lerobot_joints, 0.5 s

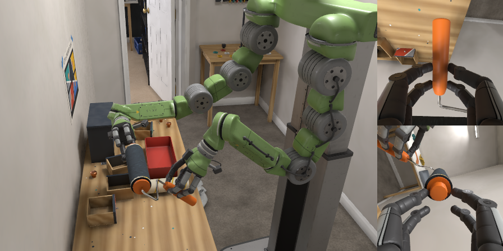R joints 2 29 20 41 124 -106 -42, 638 37 329, 7 100 1, 24 -2 97, 39, tips 18 -27 146, 18 27 147, -18 28 147, -18 -28 147. L joints -5 -12 23 120 142 114 53, 519 160 239, 61 -5 -79, 8 100 0, 21, tips 19 18 145, 18 -19 146, -18 -19 146, -18 18 146. Torso joints 780. Base. Camera 763 1011 938, -28 -83 -48, -95 31 1
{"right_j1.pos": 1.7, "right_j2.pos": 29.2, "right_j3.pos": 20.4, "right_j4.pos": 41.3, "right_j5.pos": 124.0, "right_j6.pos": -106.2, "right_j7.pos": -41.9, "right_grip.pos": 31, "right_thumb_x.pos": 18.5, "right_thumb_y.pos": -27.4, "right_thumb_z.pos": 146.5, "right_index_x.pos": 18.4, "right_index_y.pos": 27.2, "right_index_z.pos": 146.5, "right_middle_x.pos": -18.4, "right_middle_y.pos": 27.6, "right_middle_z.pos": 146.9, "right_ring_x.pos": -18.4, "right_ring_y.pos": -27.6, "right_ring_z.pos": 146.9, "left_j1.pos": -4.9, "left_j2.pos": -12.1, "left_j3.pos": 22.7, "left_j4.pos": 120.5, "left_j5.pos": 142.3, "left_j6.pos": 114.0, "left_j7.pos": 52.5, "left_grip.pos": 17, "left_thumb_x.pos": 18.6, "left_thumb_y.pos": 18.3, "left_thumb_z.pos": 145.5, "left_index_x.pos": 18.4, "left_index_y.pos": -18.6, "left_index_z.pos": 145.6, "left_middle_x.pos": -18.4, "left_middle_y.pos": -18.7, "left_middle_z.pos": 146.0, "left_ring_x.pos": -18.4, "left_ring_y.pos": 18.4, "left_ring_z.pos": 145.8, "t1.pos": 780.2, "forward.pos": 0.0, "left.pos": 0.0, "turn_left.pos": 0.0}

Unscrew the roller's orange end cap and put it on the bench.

{"right_j1.pos": 1.6, "right_j2.pos": 23.1, "right_j3.pos": 29.8, "right_j4.pos": 35.3, "right_j5.pos": 124.2, "right_j6.pos": -106.3, "right_j7.pos": 21.3, "right_grip.pos": 31, "right_thumb_x.pos": 18.4, "right_thumb_y.pos": -27.5, "right_thumb_z.pos": 146.8, "right_index_x.pos": 18.4, "right_index_y.pos": 27.5, "right_index_z.pos": 147.0, "right_middle_x.pos": -18.4, "right_middle_y.pos": 26.9, "right_middle_z.pos": 146.2, "right_ring_x.pos": -18.4, "right_ring_y.pos": -26.9, "right_ring_z.pos": 146.2, "left_j1.pos": -4.9, "left_j2.pos": -12.3, "left_j3.pos": 22.6, "left_j4.pos": 120.8, "left_j5.pos": 142.6, "left_j6.pos": 113.4, "left_j7.pos": 52.9, "left_grip.pos": 5, "left_thumb_x.pos": 18.4, "left_thumb_y.pos": -4.9, "left_thumb_z.pos": 134.7, "left_index_x.pos": 18.4, "left_index_y.pos": 16.4, "left_index_z.pos": 126.7, "left_middle_x.pos": -18.4, "left_middle_y.pos": 18.1, "left_middle_z.pos": 125.0, "left_ring_x.pos": -18.4, "left_ring_y.pos": -15.7, "left_ring_z.pos": 127.7, "t1.pos": 780.4, "forward.pos": -0.2, "left.pos": 0.0, "turn_left.pos": 0.0}
